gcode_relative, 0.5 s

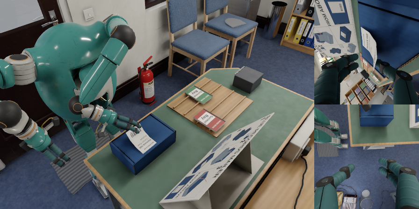R 399 -310 196, 10 26 -96, 99 -1 10, 55, tips 0 -37 145, 12 36 147, -12 36 146. L 451 -31 133, 60 56 -57, -70 2 -71, 37, tips 0 27 145, 12 -27 146, -12 -27 146. Base. Camera 971 -379 847, -53 49 -69, 70 71 -4

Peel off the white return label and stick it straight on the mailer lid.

T1 G91 G1 X0.0 Y0.0 Z0.0 A0.0 B0.0 C0.0 S55.4
T2 G91 G1 X-5.8 Y0.9 Z-8.2 A2.1 B3.7 C-1.5 S37.4
